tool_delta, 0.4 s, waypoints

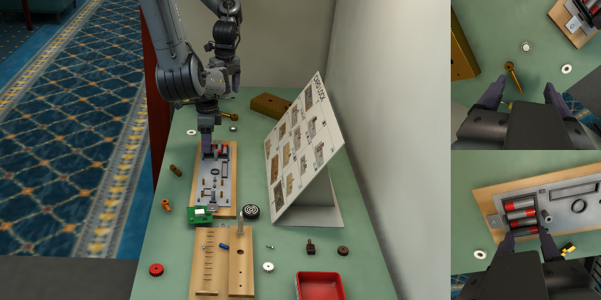R -42 799 1267, 0 100 0, -2 0 -100, 49. L 11 717 1483, 0 100 0, -88 0 -48, 77. Base. Camera 849, 1 54 84, 100 -2 0

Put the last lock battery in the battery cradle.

R500501511500500500491 L500500500
